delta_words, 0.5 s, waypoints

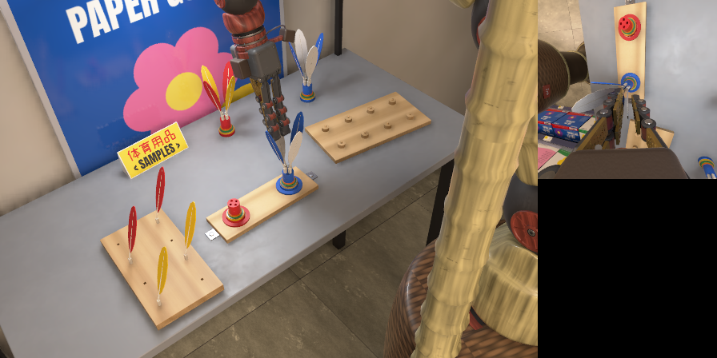R -38 717 885, 18 96 -23, -58 29 76, 15. Base. Camera 873, -5 70 72, 100 7 0

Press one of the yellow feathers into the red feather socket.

R left 15 up 57 away 9 cw 5 open 7 B500500500
